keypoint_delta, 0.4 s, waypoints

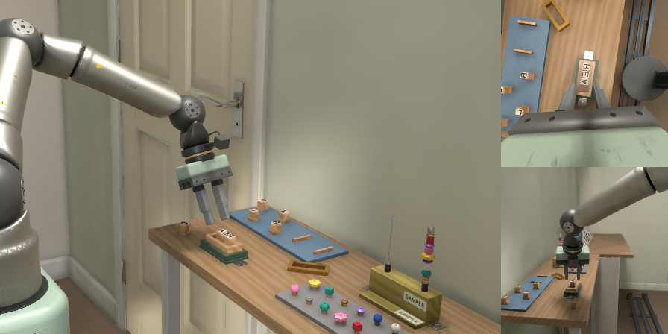R -53 549 1403, 30 91 -29, -68 0 -73, 32. Camera 622, 1 30 95, 100 -3 0

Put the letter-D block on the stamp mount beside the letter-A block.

R462493498497502561548502535
